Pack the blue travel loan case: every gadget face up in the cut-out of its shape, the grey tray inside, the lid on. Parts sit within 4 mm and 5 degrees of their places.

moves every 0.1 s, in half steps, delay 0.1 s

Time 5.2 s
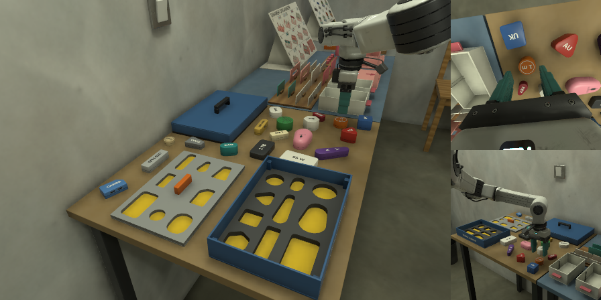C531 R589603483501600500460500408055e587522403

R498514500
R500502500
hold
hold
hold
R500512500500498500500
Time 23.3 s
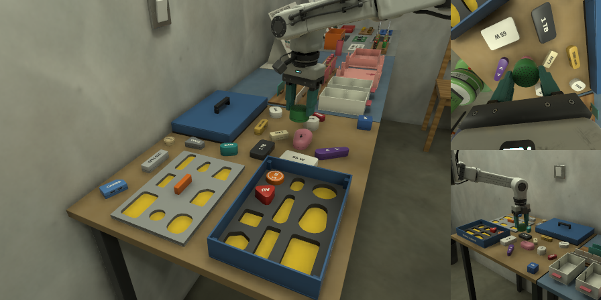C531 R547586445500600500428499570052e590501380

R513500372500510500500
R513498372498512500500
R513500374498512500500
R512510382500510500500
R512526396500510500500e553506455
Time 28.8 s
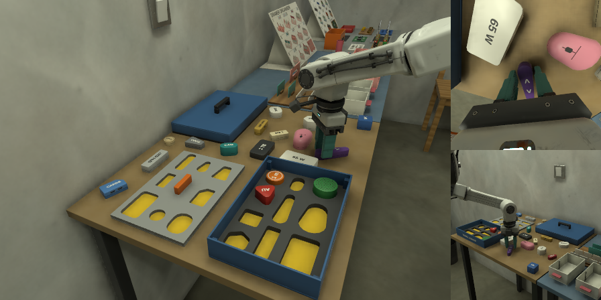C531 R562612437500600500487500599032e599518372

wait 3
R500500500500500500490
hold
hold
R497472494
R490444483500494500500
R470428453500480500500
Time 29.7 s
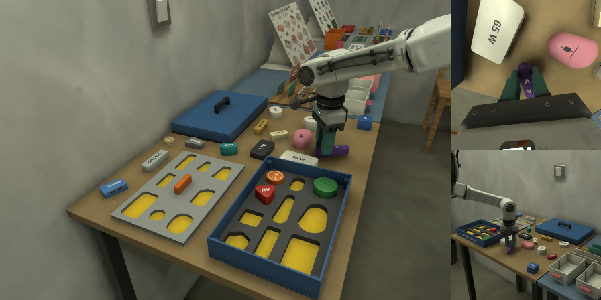C531 R562608436500600500486500599028e599516372

R450430421500468500500e519454457
R436446399500458500500e523464459
R428468390500450500500e524484467
R426488384500448500500e519498478
R425496382500448500500e513504488
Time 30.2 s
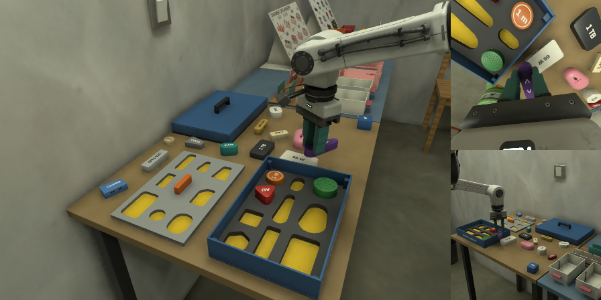C531 R546595412500600500452500588028e604508362

R428502384500448500500e504510500
R428510386500448500500e493514513
R431524393498450502500e483520526
R441534408498454502500e476528537
R463540440498468502500e476532537
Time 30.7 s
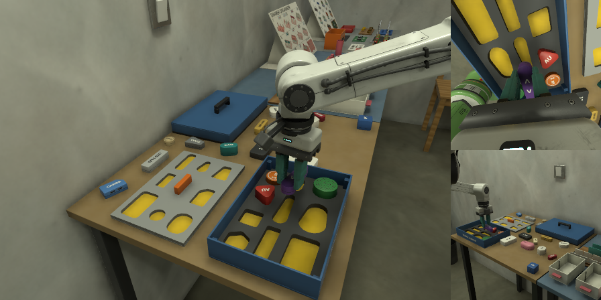C531 R528598382501600501417500556028e604511363

R480538470498482502500e487524528
R493524491498492500500
R498508498
R500500500
hold
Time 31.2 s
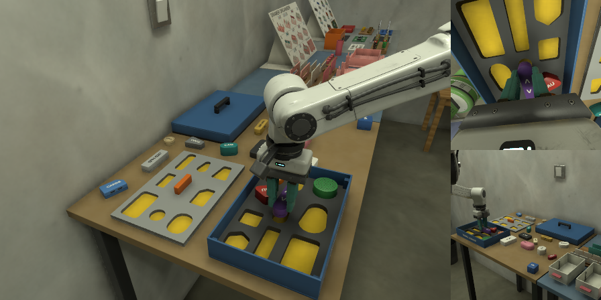C531 R524604375500600500411500545028e600516370

hold
hold
R500508500
R500516500
R500522502500498500500
R500522500
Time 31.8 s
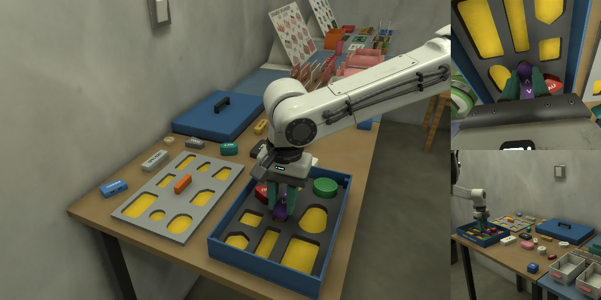C531 R524607376501600500411500545028e600517371

R500518500
R500512500
R500506502
hold
hold
R500490502
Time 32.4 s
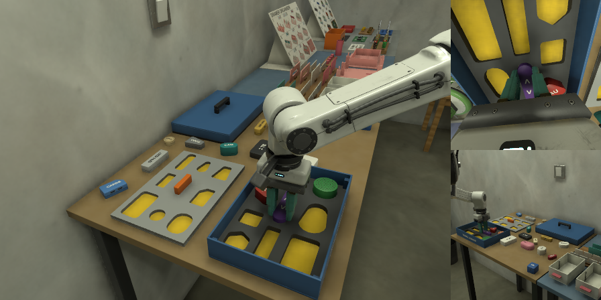C531 R524610375501600500410501544028e600520373

R500480502
R500474500
R502478500
R502486500
hold
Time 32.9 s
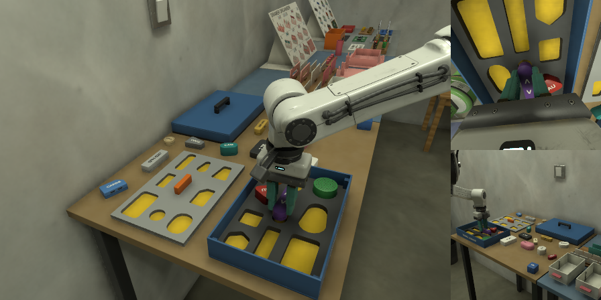C531 R524606376500600500410500544028e600517371

hold
hold
R500478502498500500500
R500460502496500502500
R500470498496500502500
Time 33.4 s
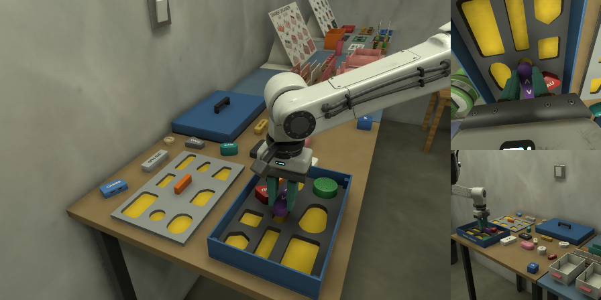C531 R524603376500600499410500544028e601516370

R500500498494500503500
R500522500494502503500
R500532500494502503500
R500522500
R500508500
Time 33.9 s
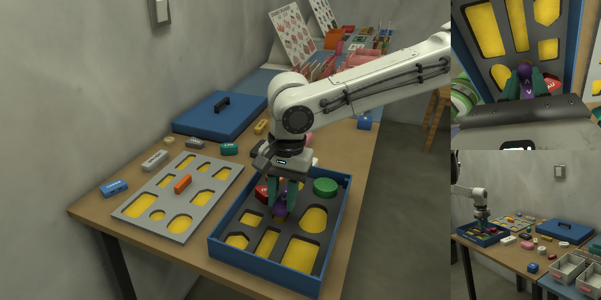C531 R524605376498600494411500545028e601515369

hold
hold
R502506500
R502512500
R500518500
R500518500
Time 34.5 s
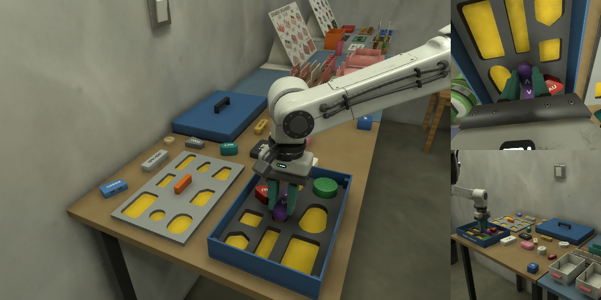C531 R524607375498600494411500545028e601517370

R500514500
R500510500
hold
hold
hold
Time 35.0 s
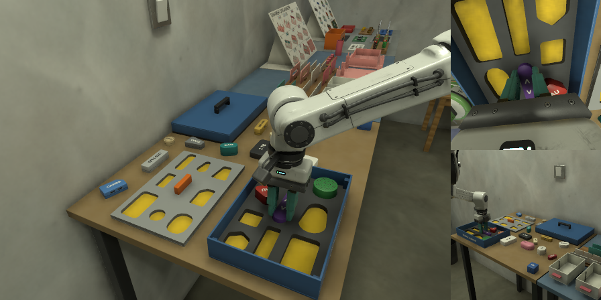C531 R524611375498600494411500545028e601519371

R500500500500500500510
R500500500500500500506
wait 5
R500498500
hold
hold
hold
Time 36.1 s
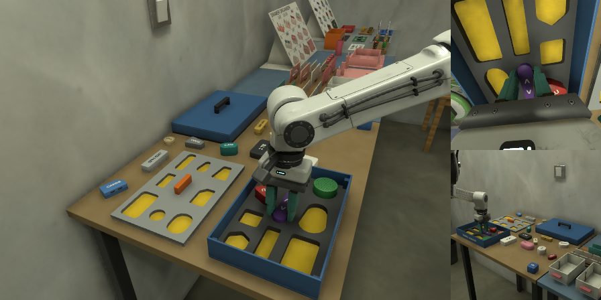C531 R524611375498600494411500545034e601519371

R500476502502500500500e501480488
R502450504504500500500e501464476
R505428505506500497500
R509426511506500497500
R512452519506500497500
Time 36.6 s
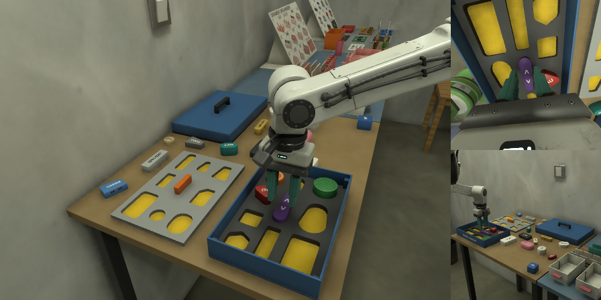C531 R524599376498600497411500545034e602513367

R515486520506500497500
R510502517504500498500
hold
hold
hold
B501501500
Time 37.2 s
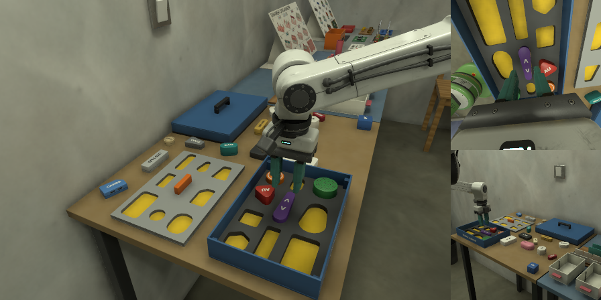C531 R527596380500600500411500545034e603510364

B505503501
B511506502
B516510503
B521514504
B526516505
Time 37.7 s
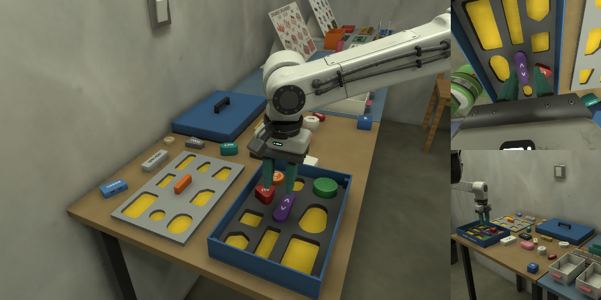C531 R521596379500600500410500544034e598510363

B530518506
B533521506
B536523507
B538524507
B538524507
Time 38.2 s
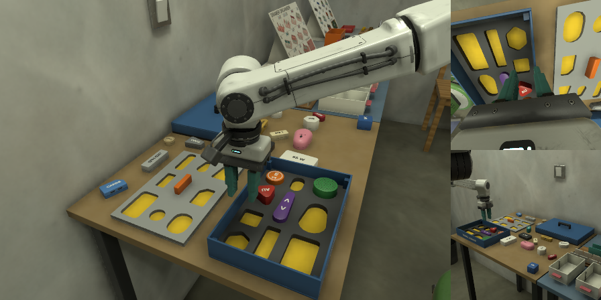C531 R501596373500600500409500542034e578510360

B538524507
B538523507
B536522507
B533521506
B529519505
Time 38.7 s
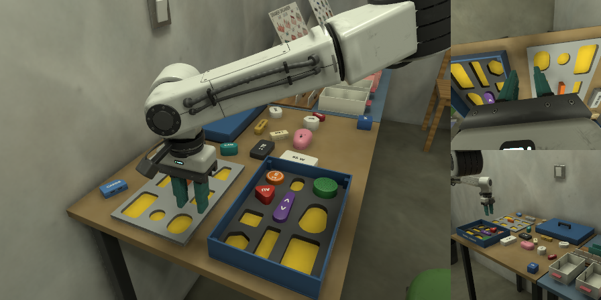C531 R477596367500600500408500540034e555510355

B525516505
B521513504
B516510503
B510506502
hold
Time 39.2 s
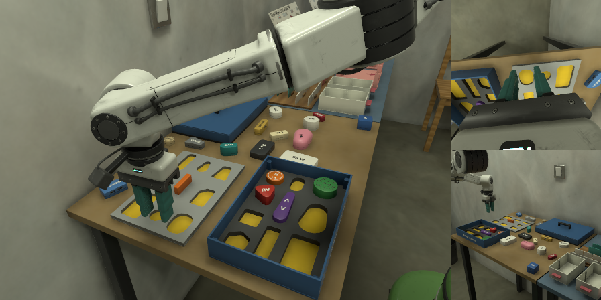C531 R462596362500600500408500538034e540510352

hold
hold
hold
R513486521
R526476547
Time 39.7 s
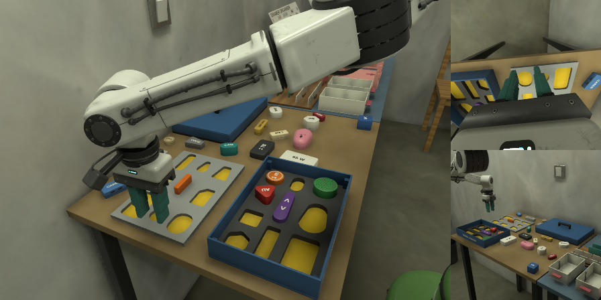C531 R461596361500600500408500538034e539510351

R542476580
R555484604e510482485
R562490617e505484491
R565494621500502500500e494492503
R565498623e489498509
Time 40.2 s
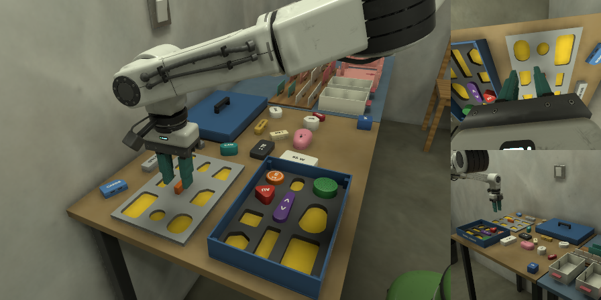C531 R473591384499600500408499538034e542506347

R565498623502502498500e476498521
R565500623502502498500
R565500621
R565500621500502498500
R563498621500504498500e455514558
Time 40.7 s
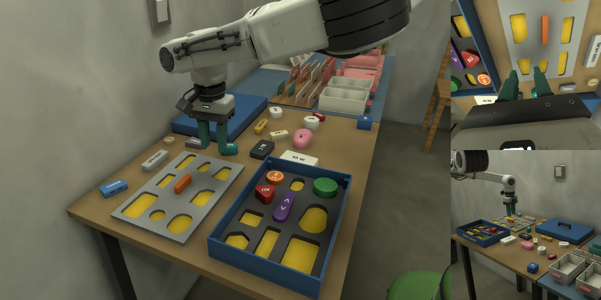C531 R490591416499600500408499540034e536507353

R565498623e452512566
R565500621e452516574
R565502621500502500500e454522584
R565504621e457526594
R565512621502502500500e462528601
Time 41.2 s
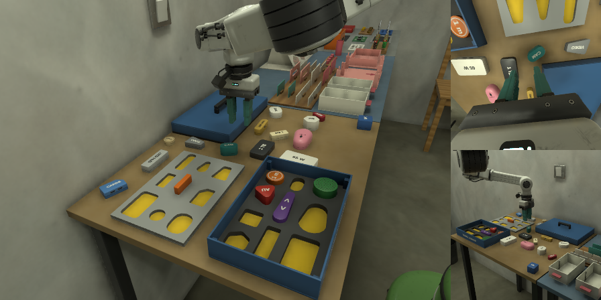C531 R507591449500600500409500542034e524511371

R562522617502502500500
R555540602500502500500
R544556583500502500500
R526556551
R513544523
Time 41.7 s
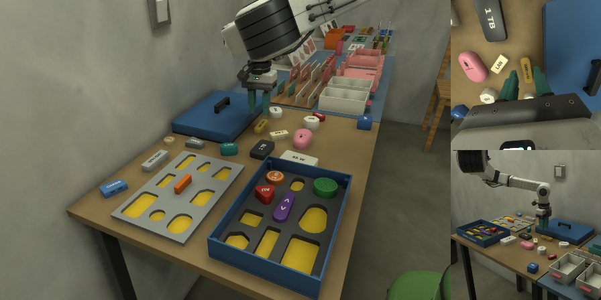C531 R522600478500600500410500543034e517521398

R502524504
hold
hold
hold
R500500500
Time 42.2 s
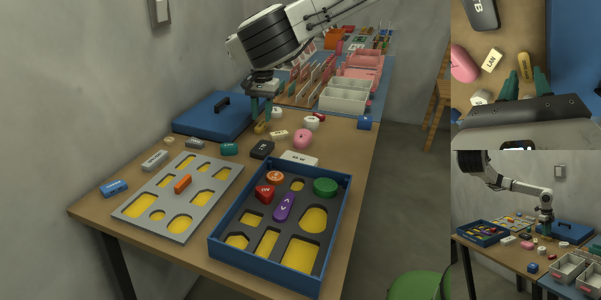C531 R523606481500600500410500543034e518525401

R500502500
R500516500
R500528500
R500532500
R500526500500500500481
R500516500
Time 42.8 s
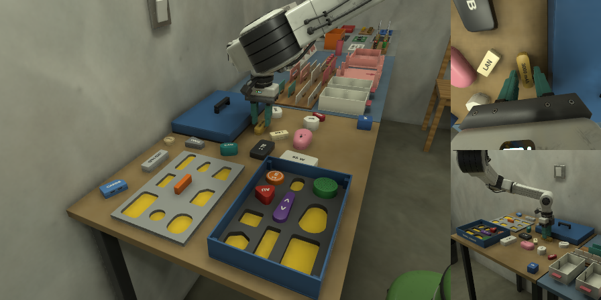C531 R523611481500600500410500543034e519528402

R500508500e498498502
hold
hold
hold
hold
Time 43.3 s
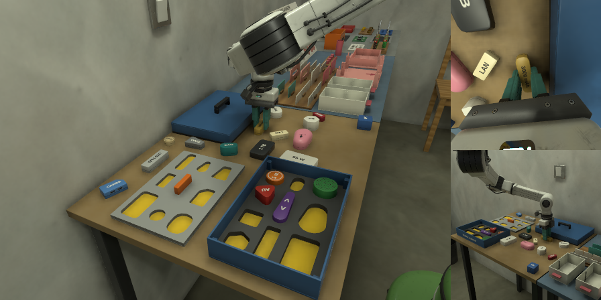C531 R523613481500600500410500543023e519529402

hold
hold
R493474495500500500490
R480450484
R451440458
R424446435500502500500
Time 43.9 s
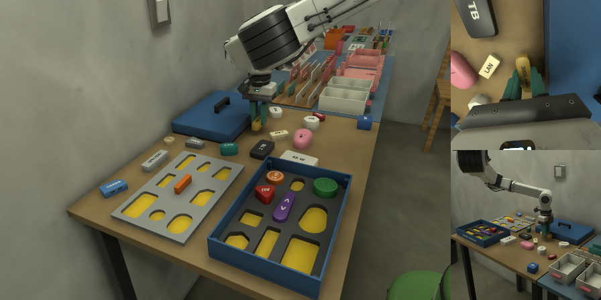C531 R520607478500600500410500543023e518526400

R406460421e502456429
R399478415e507464437
R395490412e511476444
R395496412500502500500e513484454
R395502414e512490464
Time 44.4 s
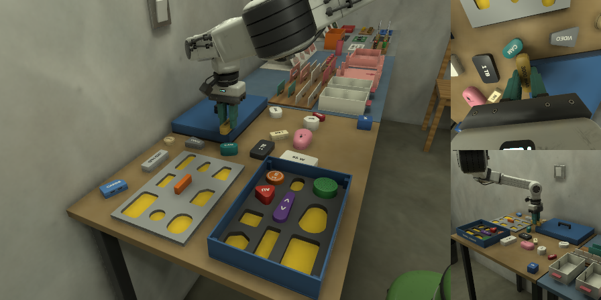C531 R494599456500600500410500544023e520516383

R395508414e509496477
R402516419e507504489
R417524429500502502500e504512500
R444532452e501516508
R469532476
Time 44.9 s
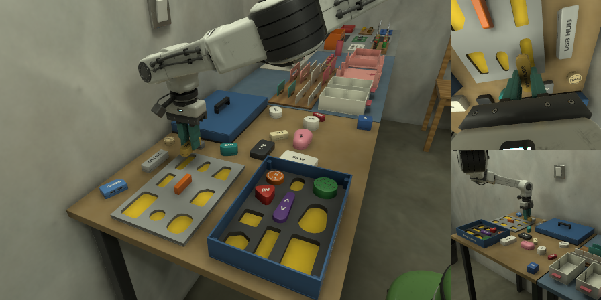C531 R469604435501600500411500546023e522516378

R489520491
R498506498
hold
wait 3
R500498502
hold
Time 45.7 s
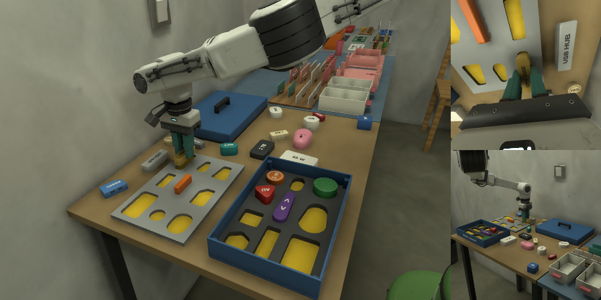C531 R467607433500600500411500546023e522518379

hold
hold
R500506500
R500514500
R502518500
R500518498
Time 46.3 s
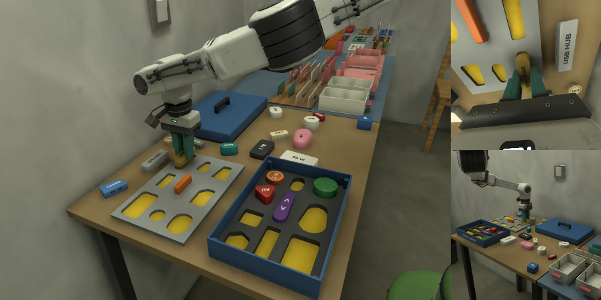C531 R467609433500600500411500546023e522519380

R500514500
R500510500
R500504500
hold
hold
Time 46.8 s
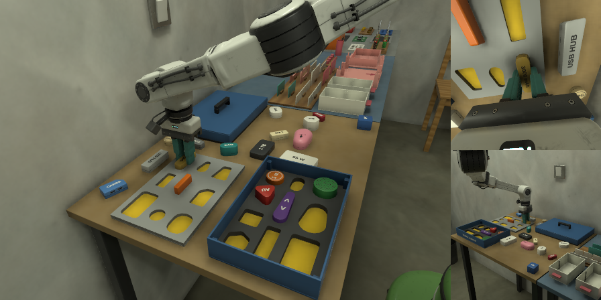C531 R466612433500600500411500546023e522522381

R500500500500500500510
R500500500500500500506
hold
hold
hold
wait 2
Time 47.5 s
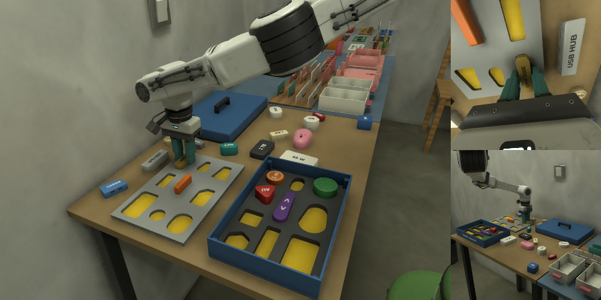C531 R466613433500600500411500546029e522522381

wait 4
R500498498
hold
hold
hold
R502474504500502500500
R504448514
R507446543500506500500
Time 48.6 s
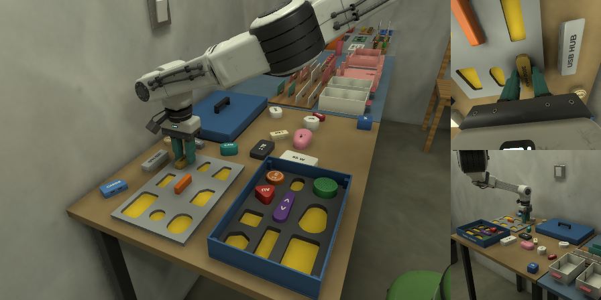C531 R467611433500600500411500546029e522521381

R515462575500510500539e476476535
R520484598500510500500
R520500598500508500500
R515516575500508500500
R509520545500506500500
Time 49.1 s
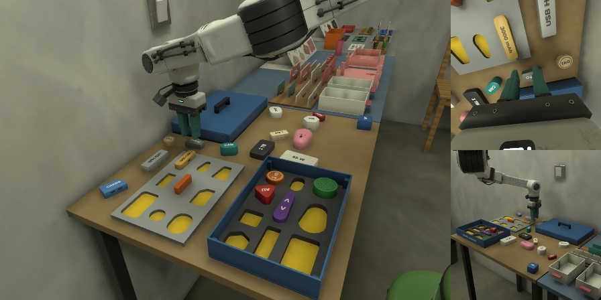C531 R470603453500600500415500552029e517517390

R504514520
hold
hold
hold
hold
